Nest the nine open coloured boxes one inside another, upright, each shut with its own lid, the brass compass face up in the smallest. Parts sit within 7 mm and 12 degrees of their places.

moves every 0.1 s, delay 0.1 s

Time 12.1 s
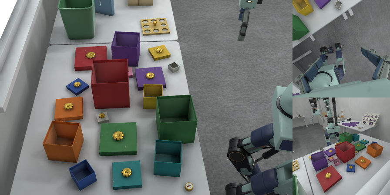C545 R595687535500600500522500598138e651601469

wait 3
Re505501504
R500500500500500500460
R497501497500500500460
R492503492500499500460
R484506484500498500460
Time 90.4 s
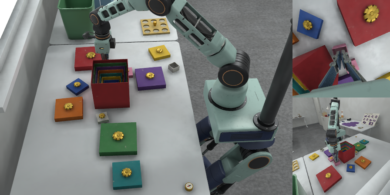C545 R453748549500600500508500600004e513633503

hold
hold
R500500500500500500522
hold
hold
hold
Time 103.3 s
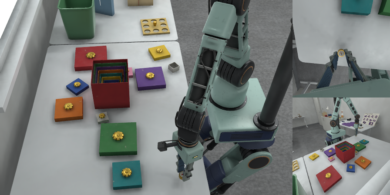C545 R530744410500600500458500591027e557606458

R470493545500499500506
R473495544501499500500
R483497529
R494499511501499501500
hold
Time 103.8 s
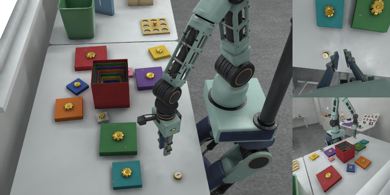C545 R516741431501600499457501590023e558604468

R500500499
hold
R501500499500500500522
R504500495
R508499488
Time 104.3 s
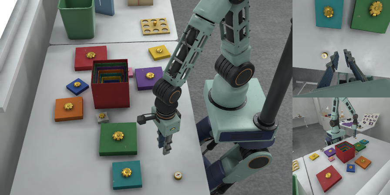C545 R516741432500600500456500590023e558604468

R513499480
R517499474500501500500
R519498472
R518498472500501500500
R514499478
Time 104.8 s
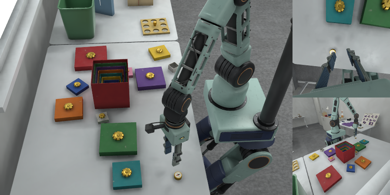C545 R523740421500600500457500590045e559604465

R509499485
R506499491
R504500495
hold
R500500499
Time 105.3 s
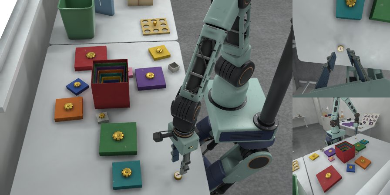C545 R528740413500600500458500591045e560604462

hold
hold
R500501500
R500505500
R500511500
R499518501500501500500
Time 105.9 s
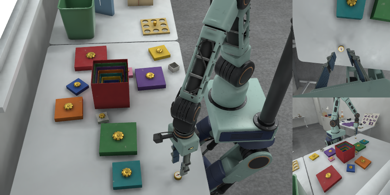C545 R528741413500600500458500591045e559605462

R499523501500502500500
R499523501
R499519500
R500513500
R500508500
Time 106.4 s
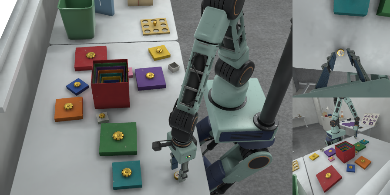C545 R528752413500600500459500591045e552608455

R500504500
hold
hold
hold
R500500500500500500478
hold
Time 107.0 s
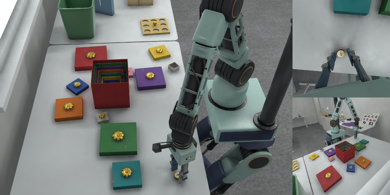C545 R528754413500600500459500591044e551609453

hold
hold
hold
hold
R500496500
R500490500
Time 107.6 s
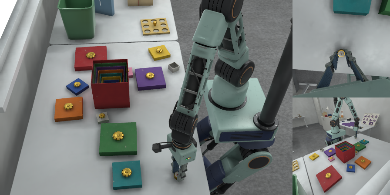C545 R528754413500600500459500591027e551609453

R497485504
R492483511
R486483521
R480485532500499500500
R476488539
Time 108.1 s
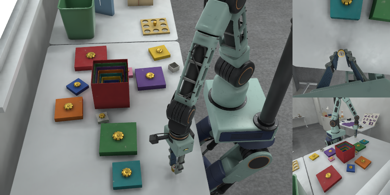C545 R525746418500600500459500591027e555606461

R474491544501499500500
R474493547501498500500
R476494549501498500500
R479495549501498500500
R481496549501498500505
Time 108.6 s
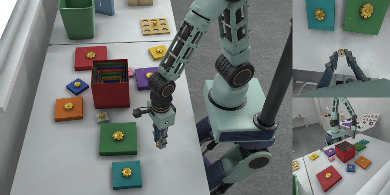C545 R511741442500600499457501590028e558603472

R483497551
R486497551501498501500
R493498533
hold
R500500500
